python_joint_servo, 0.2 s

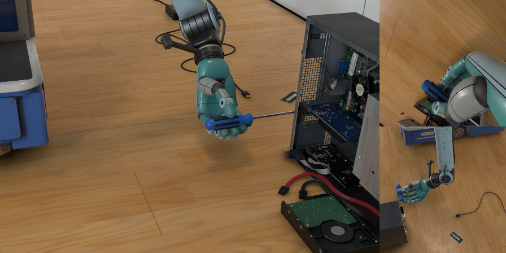R joints -94 107 24 20 -66 60 -40, 436 613 93, 100 4 -1, 0 -9 -100, 18, tips 18 39 148, 25 76 150, 4 74 150, -15 71 144, -33 71 130. Camera 1283 236 573, -83 29 -47, 32 95 3
arm.servo_j([-1.639, 1.873, 0.423, 0.343, -1.153, 1.052, -0.692])
arm.gripper.move(0.018)
arm.move_thumb(0.018, 0.039, 0.148)
arm.move_index(0.025, 0.076, 0.150)
arm.move_middle(0.004, 0.074, 0.150)
arm.move_ring(-0.015, 0.071, 0.144)
arm.move_little(-0.033, 0.071, 0.130)

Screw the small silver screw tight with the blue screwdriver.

arm.servo_j([-1.638, 1.884, 0.410, 0.337, -1.150, 1.055, -0.701])
arm.gripper.move(0.004)
arm.move_thumb(0.017, 0.054, 0.143)
arm.move_index(0.025, 0.068, 0.147)
arm.move_middle(0.005, 0.068, 0.147)
arm.move_ring(-0.015, 0.070, 0.144)
